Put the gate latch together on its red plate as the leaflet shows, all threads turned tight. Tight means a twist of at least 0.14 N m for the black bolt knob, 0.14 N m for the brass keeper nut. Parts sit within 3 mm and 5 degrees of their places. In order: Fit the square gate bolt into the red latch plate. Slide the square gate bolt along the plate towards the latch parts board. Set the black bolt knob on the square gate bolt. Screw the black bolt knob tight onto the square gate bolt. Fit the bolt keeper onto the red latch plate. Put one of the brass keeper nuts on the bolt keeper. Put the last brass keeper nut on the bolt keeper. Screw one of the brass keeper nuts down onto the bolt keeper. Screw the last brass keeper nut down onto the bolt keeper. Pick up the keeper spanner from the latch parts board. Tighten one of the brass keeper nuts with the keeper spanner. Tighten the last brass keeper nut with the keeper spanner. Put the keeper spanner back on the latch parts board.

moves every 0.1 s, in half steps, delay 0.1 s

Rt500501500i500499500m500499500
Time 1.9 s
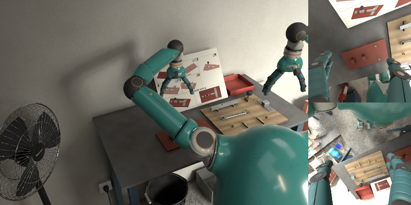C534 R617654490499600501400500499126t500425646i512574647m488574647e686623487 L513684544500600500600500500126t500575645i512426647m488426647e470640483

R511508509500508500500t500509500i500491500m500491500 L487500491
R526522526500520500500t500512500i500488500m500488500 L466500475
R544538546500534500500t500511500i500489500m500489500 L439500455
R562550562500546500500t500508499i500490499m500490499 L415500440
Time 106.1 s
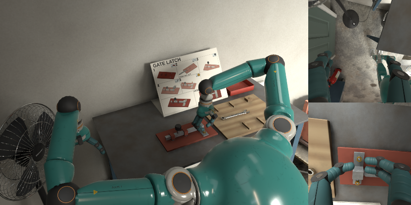C534 R543722521500600500427500432021t500480630i512518631m488518631e616646527 L420684437500600501586500551126t500575645i512426647m488426647e429653367

R503488499499384502500e504506501
R503490499500410500500
R501496498500454500500
hold
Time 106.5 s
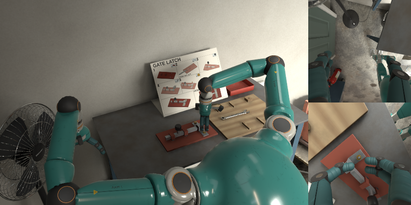C534 R544720521500600500487500401021t500480630i512518631m488518631e617647527 L421684437500600501586500551126t500575645i512426647m488426647e429653367

hold
hold
Rt500511506i500491503m500491503
Rt500514504
Rt500520496i500490503m500490503
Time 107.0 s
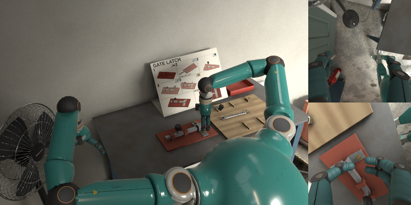C534 R544720521500600500492500400014t500484633i512515632m488515633e617647527 L421684437500600501586500551126t500575645i512426647m488426647e429653367

Rt500523489i500490502m500490502
Rt500522487i500493503m500494503
Rt500520488i500496504m500497504
Rt500518488i500499504m500499504
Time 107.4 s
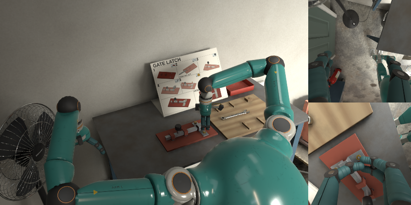C534 R544720521500600500492500400000t500505629i512509637m488509638e617647527 L421684437500600501586500551126t500575645i512426647m488426647e429653367

Rt500513492i500501505m500501505
Ri500503505m500503505
Ri500504505m500504505
Ri500503504m500503504
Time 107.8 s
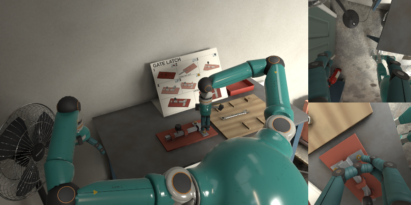C534 R544720521500600500492500400000t500518622i512512644m488512644e617647527 L421684437500600501586500551126t500575645i512426647m488426647e429653367

Rm500502502
R499500502500492500500t500502495
R500504507500458500500m500499500
R498508511500420500500t500501495
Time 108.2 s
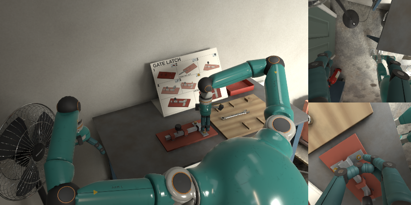C534 R544720521500600500498500400000t500520619i512515647m488516647e617648528 L421684437500600501586500551126t500575645i512426647m488426647e429653367

R495508511499402502500t500501496e497512505
R491508511499396502500e492508504
R487508506499396502500e487510506
R483508501500398500500e485514509
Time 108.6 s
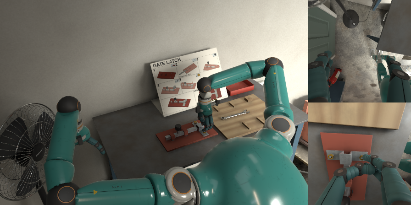C534 R543721523500600500557500418000t500520616i512515647m488515647e616650528 L421684437500600501586500551126t500575645i512426647m488426647e429653367

R486508496500398500500t500501500e490512508
R494510491499404502500e495508504
R498520492499440502500t500500501e499512504
R501524498500484500500t500500502
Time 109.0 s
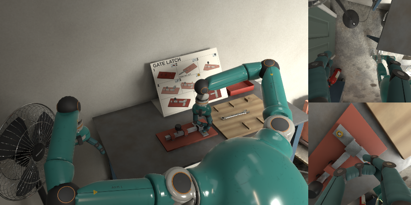C534 R540723522500600500598500478000t500521616i512515647m488515647e614652530 L420684437500600501586500551126t500575645i512426647m488426647e429653367

R501518506500544500500
R504514512500590500500t500500503
R508514513500610500500e505494496
R509514511501616498500t500499503i500502501e508490496
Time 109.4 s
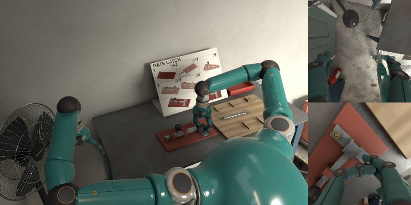C534 R541725523500600500586500448000t500521617i512514646m488515646e614653530 L421684437500600501586500551126t500575645i512426647m488426647e429653367

R512514510501618498500i500503502e509494497
R513512509500618500500t500501500i500505503e512496496
R514512504503616499500t500500499i500506503m500500502e512494496
R514514500503616499500e511494495
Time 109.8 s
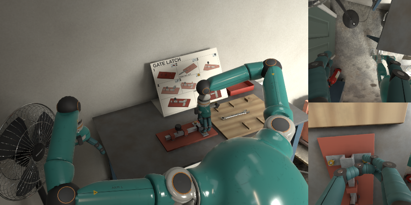C534 R543725525500600500517500402000t500520619i512514646m488515646e617651529 L421684437500600501586500551126t500575645i512426647m488426647e429653367

R516514498501618498500e511494495
R515514495501618498500e508494496
R513514492501616498500e505494496
R511514491501616498500e507494497
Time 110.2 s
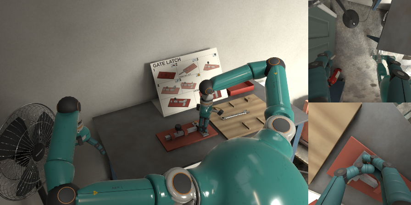C534 R546725524499600500438500422000t500519618i512513646m488514647e619649527 L421683437500600501586500551126t500575645i512426647m488426647e429653367

R509514489499616497500e501496498
R506514487499618497500e497492498
R503514485499616497500e491494499
R500514486499616497500e488492500
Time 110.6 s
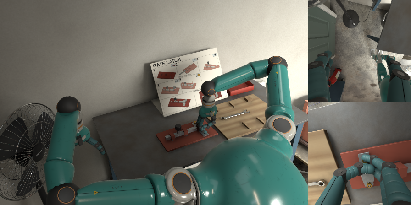C534 R547725522499600500401499484000t500519618i512513646m488513646e620647527 L421684437500600501586500551126t500575645i512426647m488426647e429653367

R497514486499618497500e486490500
R494514487499618497500e481488500
R492514487498616499500e481490500
R491514489498616499500e478490500
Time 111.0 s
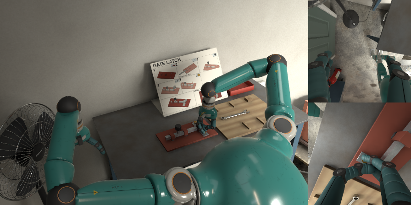C534 R547725519499600501423499564000t500519618i512513646m488513646e618644526 L421683437500600501586500551126t500575645i512426647m488426647e429653367

R488514492497616498500t500502497i500503501m500503500e476490501
R486514496497616498500t500502496i500504501m500504500e474490500
R484514499498616499500i500506502m500505500e474490500
R486510500498608499500i500508503m500505501e477490499
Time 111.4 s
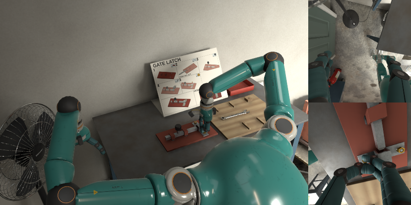C534 R544726518500600501507499600000t500520617i512513645m488515645e613641525 L421684437500600501586500551126t500575645i512426647m488426647e429653367

R492500502498570499500i500509505m500505503
R498490506498520499500m500502503
R508480517497458501500t500500501i500499500m500496500
R513476528499418502500i500494498m500493499
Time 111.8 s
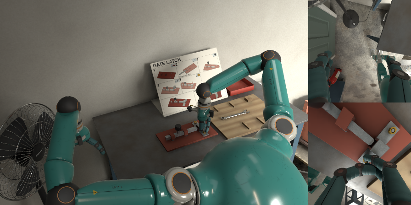C534 R542724519500600500540500592000t500521615i512520649m488519648e613640525 L420684437500600501586500551126t500575645i512426647m488426647e429653367

R510484521500436500500t500500502i500494497m500495499
R503494507500476500500t500500502m500498500
Rt500500502
Rt500500502m500500499
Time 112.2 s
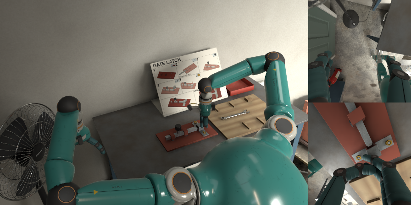C534 R544721522500600500505500600000t500521616i512515647m488515647e615641525 L421683437500600501586500551126t500575645i512426647m488426647e429653367

Rt500499503
Rt500499503
R501500498500474500500e498498499
R502502494500426500500t500500499m500499500
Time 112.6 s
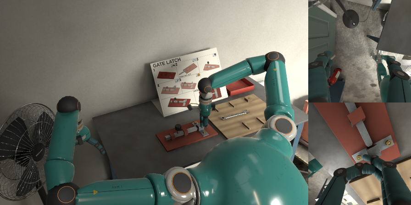C534 R544721522500600500498500600000t500520619i512515647m488516647e615641525 L421683437500600501586500551126t500575645i512426647m488426647e429653367

R503502492499392502500
R507504493497382501500e509512504
R511502498500380500500t500501500e512508500
R512502500500380500500t500501500e513512502
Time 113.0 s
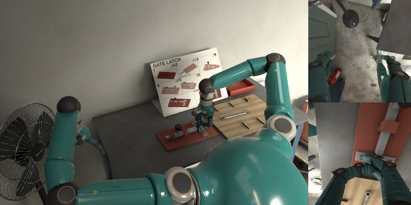C534 R545722520500600500424500565000t500520618i512515647m488515647e617643526 L421684437500600501586500551126t500575645i512426647m488426647e429653367

R512502503500380500500t500501497e515514503
R511502509499380502500e515514503
R508504513497380501500e511518505
R500504514498380499500e503516507
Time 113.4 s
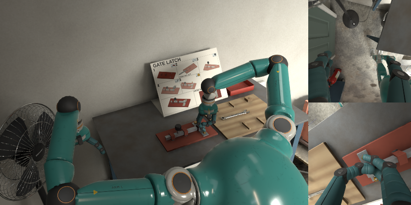C534 R548722522500600500402500482000t500520616i512515647m488515647e620647526 L421683437500600501586500551126t500575645i512426647m488426647e429653367

R494502513500380500500e496514507
R490502512499380502500e494510506
R489504509499380502500e491510506
R486504507500380500500t500501500e490510508
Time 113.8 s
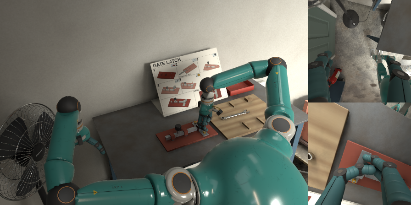C534 R546723525500600500453500412000t500520615i512515647m488515647e619650528 L421684437500600501586500551126t500575645i512426647m488426647e429653367

R485502505500380500500t500500501e487512508
R486502500499378502500e487508506
R485502497499380502500t500500502
R486502493499380502500t500500502
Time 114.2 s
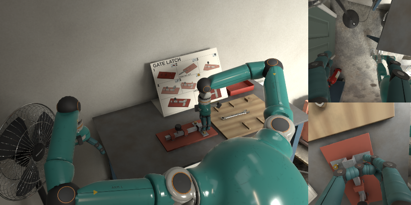C534 R543723525500600500539500408000t500521616i512515647m488515647e616652529 L421684437500600501586500551126t500575645i512426647m488426647e429653367

R490510493500406500500t500500503
R495522497500454500500t500499503
R502522501500512500500t500499504e499504502
R508518505500570500500e507494497
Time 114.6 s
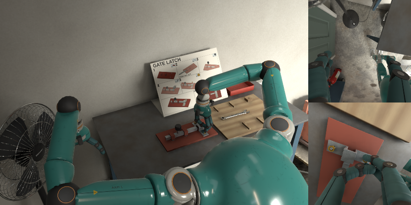C534 R541725524500600500572500431000t500521618i512515647m488514645e615654530 L421683437500600501586500551126t500575645i512426647m488426647e429653367

R512516508501604498500t500500499m500501503e509494497
R513514506501614498500m500501504e514498497
R514514504503616499500m500499503e512496496
R516512501503618499500m500500503e513492494
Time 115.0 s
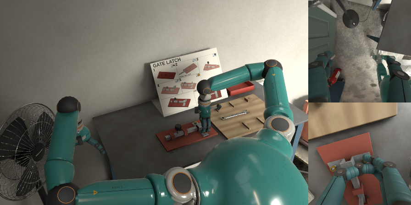C534 R544725525500600499508499400000t500520618i512514646m488514647e617653529 L421684437500600501586500551126t500575645i512426647m488426647e429653367

R516512498501616498500i500500501e511494495
R515512495501616498500t500501497i500501502m500502503e508494496
R513512494501616498500t500501496m500503502e503492495
R511512491499618497500i500502503m500505501e501490496
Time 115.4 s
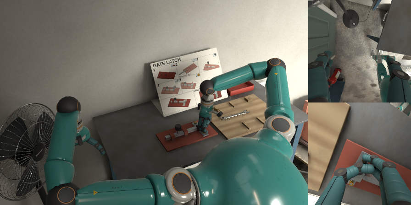C534 R546725524499600500424499435000t500519618i512514647m488513648e620650528 L421683437500600501586500551126t500575645i512426647m488426647e429653367

R509512489499618497500m500506499
R506512487501618496500
R503512488501616496500
R499512487499616497500t500501499i500504499m500497500e489488498
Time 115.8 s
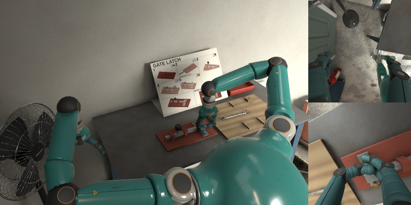C534 R547726521500600500401500514000t500519616i512511647m488518646e620648527 L421684437500600501586500551126t500575645i512426647m488426647e429653367

R495510489501618498500i500508499m500493500e485484497
R494510491501618498500t500502500i500512500m500490500e484488499
R492508490499618497500t500501501i500514502m500489500e483490501
R489508491498616499500t500501502i500514504e479488498
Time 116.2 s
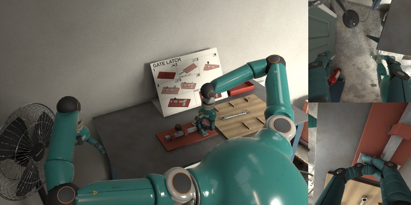C534 R546726518500600501446499584000t500520616i512516644m488512647e617645526 L421683437500600501586500551126t500575645i512426647m488426647e429653367

R487508494498616499500t500500502i500509504m500495500e479488498
R484506499500618500500t500501502i500493501m500506499e477490499
R485506505501616498500t500500503i500489501m500509498e477488499
R486506507498616499500t500501502i500489501m500510498e479488498
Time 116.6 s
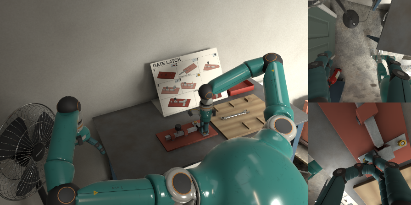C534 R543726518500600501527499596000t500520618i512518647m488512645e613642526 L421683437500600501586500551126t500575645i512426647m488426647e429653367

R487508508498616499500t500501498i500488500m500512499e482488498
R491508511500618500500i500488498m500512502e485490497
R493500510500592500500t500501496i500491497m500510505e491490496
R498488506500546500500
